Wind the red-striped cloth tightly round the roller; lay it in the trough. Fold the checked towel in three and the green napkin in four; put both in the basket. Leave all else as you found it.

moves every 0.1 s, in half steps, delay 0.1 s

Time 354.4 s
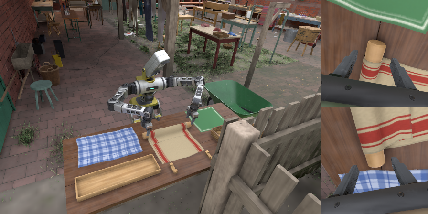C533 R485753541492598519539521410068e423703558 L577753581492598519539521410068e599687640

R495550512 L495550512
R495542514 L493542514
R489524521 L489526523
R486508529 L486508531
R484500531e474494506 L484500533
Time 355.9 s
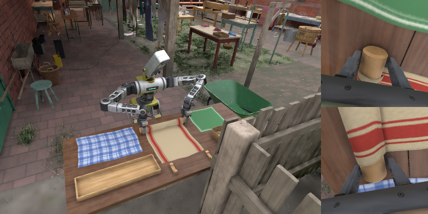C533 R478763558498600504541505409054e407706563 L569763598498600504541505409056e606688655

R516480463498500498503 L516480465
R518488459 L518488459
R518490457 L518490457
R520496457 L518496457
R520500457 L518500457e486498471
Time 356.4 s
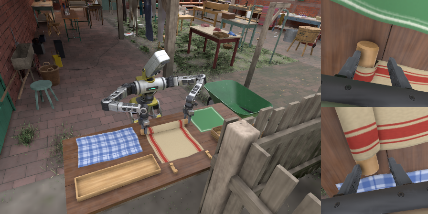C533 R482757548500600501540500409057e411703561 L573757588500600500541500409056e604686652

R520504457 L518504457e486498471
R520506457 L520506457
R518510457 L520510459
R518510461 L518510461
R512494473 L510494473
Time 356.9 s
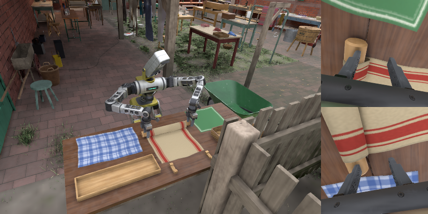C533 R487756537500600501541501409057e419703559 L578757577500600500540500409056e601687643

R508476494498500500511 L499474490500500498512
R508472526 L477472511
R509484552500500500518 L456484529498500500515
R510492566500500500500 L446492537e501482514
R510494566 L446494535e499480510
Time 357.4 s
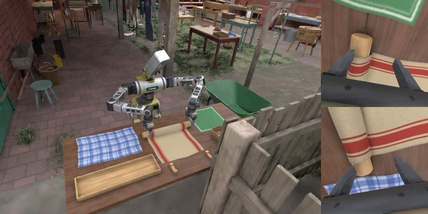C533 R490752541500600500541500409080e420702559 L573752577500600500541500409080e600684644

R506498540 L465498522
R503500514 L488500507
hold
hold
R508530502500500500496 L492530496502500500496
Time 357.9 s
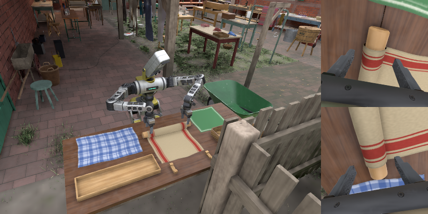C533 R491752548500600500541500409080e420701559 L567752581500600500541500409080e600683644

R516558505500500500488 L488558495500500500488
R512564503 L490564495500500500500
R506550502e506518498 L494550498
R502528502e502506500 L498528498
hold
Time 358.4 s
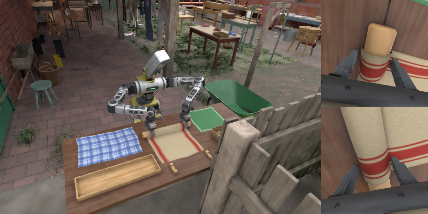C533 R494764549500600500541500409068e422706558 L565764580500600500541500409068e599688640

R500500500 L500500500
R500498500500500500460 L500498500500500500460
R500500500500500500460 L500500500500500500460
R500500500500500500460 L500500500500500500460
R500500500500500500490 L500500500500500500490
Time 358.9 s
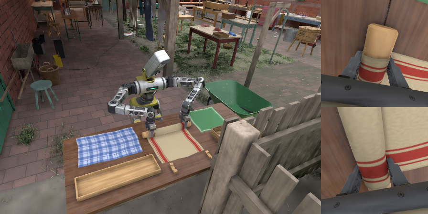C533 R494765549500600500540500409049e422706558 L565765580500600500541500409049e599689640

R498500504500500500490 L498500504500500500490
R489500525500500500490 L489500525500500500490
R481500549 L481500549e512488527
R476500562 L476500562e512488529
R476500562 L476500562e512494527
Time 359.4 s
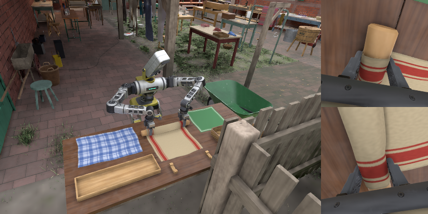C533 R491765556500600499540499409049e420706558 L562765587500600500541500409049e601687643

R476500562 L476500562e512494527
R476500562 L476500562e512494527
R476500562 L476500562e509496525
R477500555 L477500557e507498522
R486500535 L486500535e505498514
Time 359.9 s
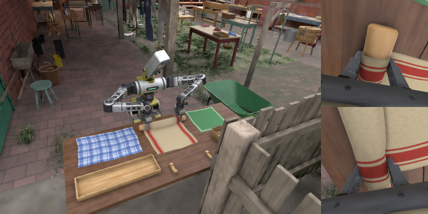C533 R484765574500600499540500409049e413706560 L555765605500600500541500409049e604686652

hold
L500500500
R500500500
R500500500500500500523 L500500500500500500523
hold
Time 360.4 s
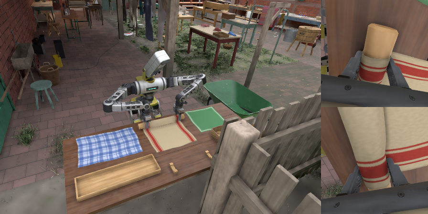C533 R483765576500600500540500409064e413707560 L554765607500600500541500409049e604685652

hold
hold
R496500498 L504500502498500500497
R475498487496500498500 L523498509494500498500
R453496477490500495494 L543496514490500497500
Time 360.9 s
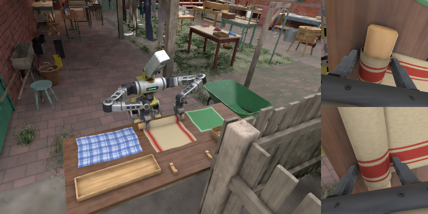C533 R482765575500600500540500409072e412707561 L555765607500600499540499409069e605686653

R450496471488500495500 L549496511490500495497
R462496466488500495496 L544498503490500495493
R486498463490500495500 L533498484490500495500
R508500459490500497500 L524498467488500495500
R519500453488500497500e512494493 L521500455488500495500e495494486
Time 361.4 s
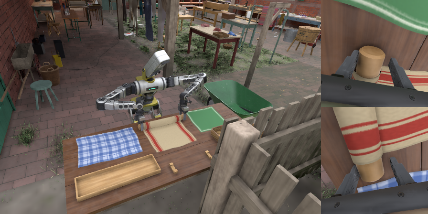C533 R474764565506599488540487409062e399707567 L566764606505599488540487409063e609689665

R523500449486500495500 L523500449486500493500
R523498447486500493500 L523498447486500493500
R525498446486500493500 L523498447486500493500
R525498446484500493500 L523498447486500493500
R523498447484500493500 L523498447486500495500
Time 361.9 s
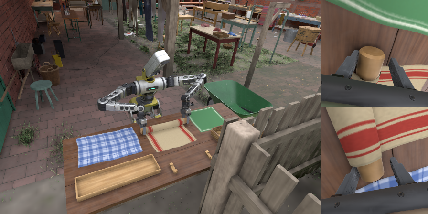C533 R480764552511597476539474412062e401706565 L572764593511596476539474412063e608688661

R523500447490500495500 L523498445488500495500
R523500449494500496500 L523498447492500496500e493496476
R523500449496500498500 L523500449e491494475
R523500451 L523500451
R523498451 L521500451498500500500
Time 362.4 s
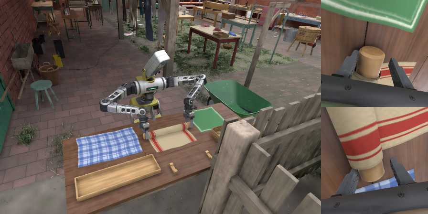C533 R486764537514594469538466414062e406707563 L579764578514594469538466414062e606688655

R523498451e527496486 L521498449
R523500451498500500500e529496488 L521500451
R523502451e529498488 L521500449
R523502451e529502488 L521502449
R523498449e531502490 L523500449
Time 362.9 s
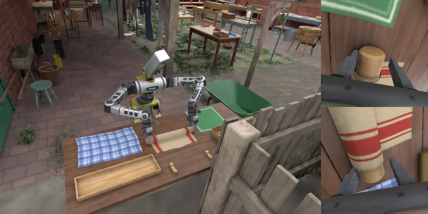C533 R493764524514594469538466414062e415707560 L585763564514594468538466414063e603689646

R523498449498500498500e533502490 L523500451
R523500451e533502490 L521498451
R521500451e537502490 L521500451
R521500451e538502494 L523500451498500498500
R523500451 L523500451
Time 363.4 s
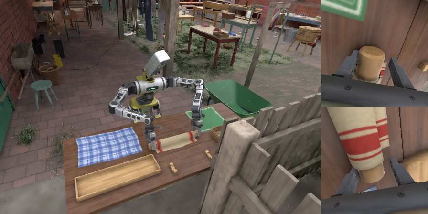C533 R499763510514594468538465414062e424708557 L591764551514594468538465414063e598692637

R523500451 L521500449
R523500451 L521500451
R521500453500500500497 L521502453500500500497
R518502459502500502500 L520502459502500502500
R516504463504500504500 L516504463506500502500
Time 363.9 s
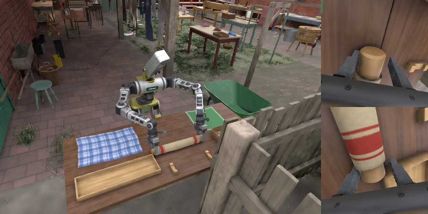C533 R505763497514594469538466414059e437709556 L597764537514594468538465414060e591698627

R514504467506500504500 L514504467508500502500
R512504471506500502509 L512506471506500504496
R511504483504500502500 L509506481
R512502497 L506504494500498500475
R523500509
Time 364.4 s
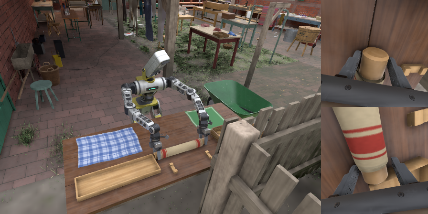C533 R509765490512596474539471413068e454710558 L600765530511596473538471412047e579705616

R533502514 L502500500500498498490
R543502520 L502500500500498500490
R543502520 L502500500500500500490
R529500512
hold
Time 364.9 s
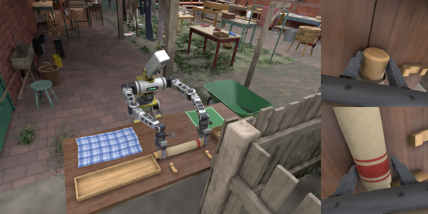C533 R519765495512596473539471413068e461710560 L600765530511596473538471412047e579705615

hold
R500500500500500498494
hold
R500502498
hold
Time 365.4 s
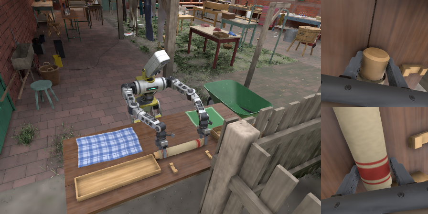C533 R519765495512596473539471413062e461710560 L600765530511596473538471412047e579705615

hold
hold
R500500502500500502460
R500500500500500502460
R502500498500500500460
R500500500500500498490
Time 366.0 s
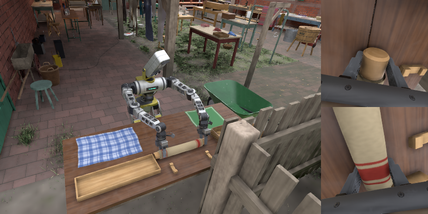C533 R519765494511596473539471413051e462710561 L600765530511596473539471413047e579705615

R500498500500500500490
R500498500500500500490 L500498500
L500498500
hold
hold
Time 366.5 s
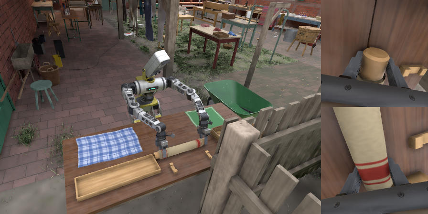C533 R519765495512596474539471413051e462710561 L600765530511596473539471412047e579705615

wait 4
R500496498
hold
L500498500
hold
hold
R498474506 L496474506
R497452510 L495450510
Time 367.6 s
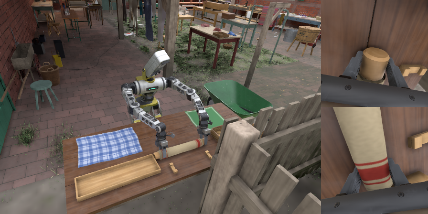C533 R519765494512596474539471413051e462710561 L600765530511596473539471413047e579705615

R493440512 L493440512e515456515
R489442513 L489444511500500500500
R474446508 L474448506
R460450502 L458452502
R450456497 L448456499
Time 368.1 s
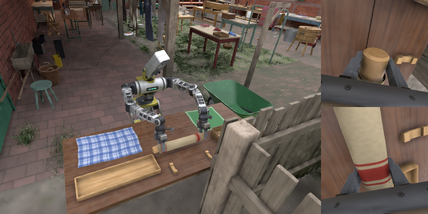C533 R516751497512596473539471413051e454703559 L597751533511596473539471413047e583696619

R448460497 L448460497
R466474500 L466476498
hold
hold
L500498500
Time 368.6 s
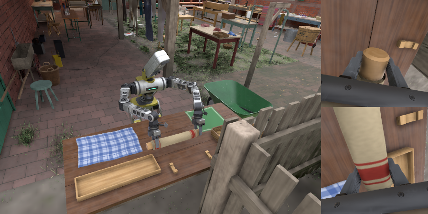C533 R505744496512596473539471413051e444699557 L587744532512596473539471413047e581691619

hold
hold
B500500497
B500500491
B499500483
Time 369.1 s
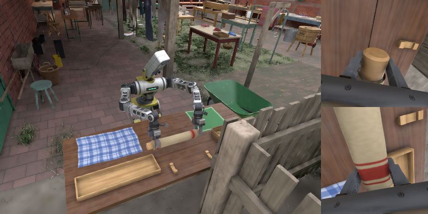C533 R505744496512596473538471412051e443699558 L586744531511596473538471412047e580691618

B498500476
R498496500 B497500470
L498498500 B496500464
R498498500500502500500 L498498498 B496500458
B496500452
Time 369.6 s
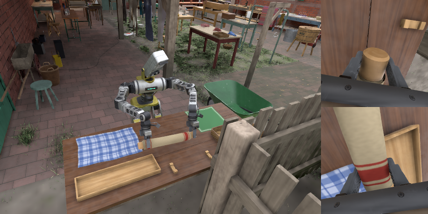C533 R488744496509596472530471409051e433699563 L572744523509596472530471409047e575691610

L498498500 B495500446
R498496502 B495501441
B494501437
B494500433
B494500429
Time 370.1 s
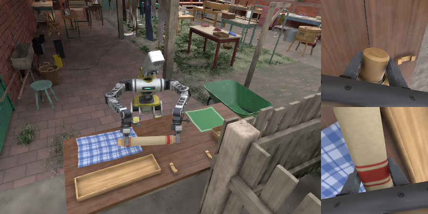C533 R451744501503596471510471405051e411699578 L539744510503596471510471405047e560691594

L498498500 B494500425
L498498500500500500500 B493501423
B492501421
B492501419
B493500417
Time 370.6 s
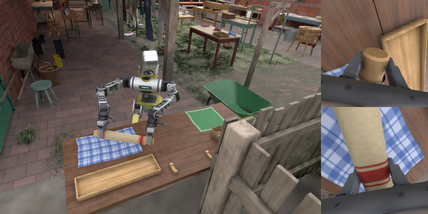C533 R404744520494596472483471406051e388699605 L491744504494596472482471406047e535691579

R500498500 B493500416
B493501417
B493501418
B493501418
B493500420
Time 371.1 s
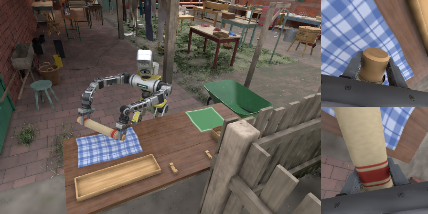C533 R358744560485596475451471417051e372699650 L433744515485596475451471418047e497691570

B493500422
B493500425
B493501428
B494501432
B494500436
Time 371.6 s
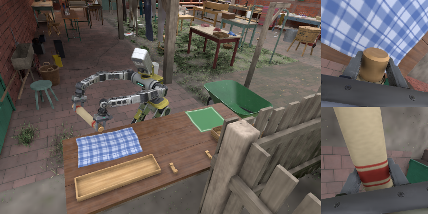C533 R333744600479596480431471433051e370699679 L394744536479596480431471434047e474691572

L502498500 B495500441
R502496500 B495500446
B496500451
L502498500 B496500457
L502498500 B497500463
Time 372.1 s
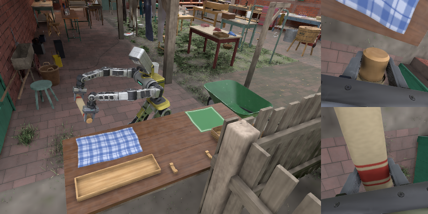C533 R322744637475596485418471450051e375699706 L367744561475596485418471451047e453691579

B497500469
R500498498 B498500476
L502498498 B498500483
R502498496 B499500489
hold
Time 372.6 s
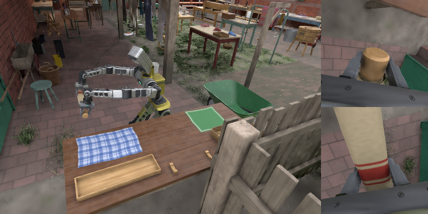C533 R319744656474596488414471459051e379699718 L356744576474596488413471460047e443691583

L502498500 B505500499
R500496500 B515500500
R498498500 B526500500
L498500500500500500500 B536500500
B544500500
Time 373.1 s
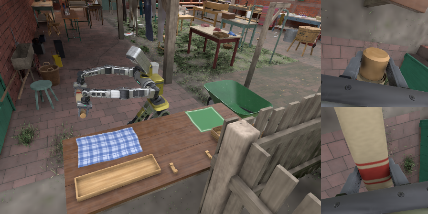C533 R312744654473596488413471460051e370699715 L349744573474596488413471460047e433691579

B552500500
B558500499
B562500499
B565500500
B566500500
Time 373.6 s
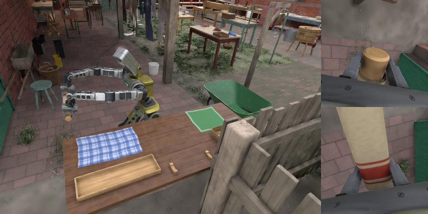C533 R287744642474596488413471460051e348699704 L324744562474596488413471461047e411691569

B565500499
B563500499
B560500500
B554500500
B547500500
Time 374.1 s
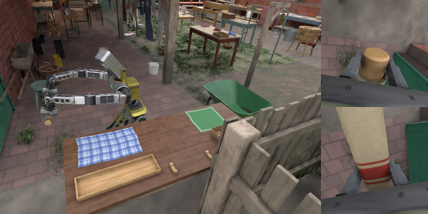C533 R255744627474596488413471460051e316699689 L292744547474596488413471461047e378691554

B539500500
R502496500498504500500 B530500500
B519500500
B509500500
R502494502
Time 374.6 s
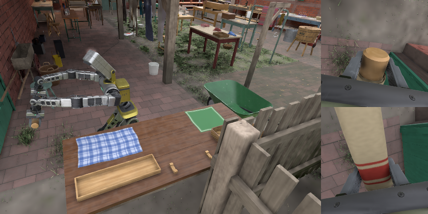C533 R237744619474596488413471460051e298699681 L274744538474596488413471461047e361691545

hold
hold
hold
hold
B501500502
B502500507
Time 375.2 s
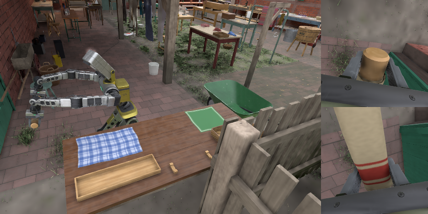C533 R237744619474596488413471460051e298699681 L273744538473596488413471461047e360691545

B503500514
B505500522
R502498498 B507500529
L502498498 B509500535
B510501540
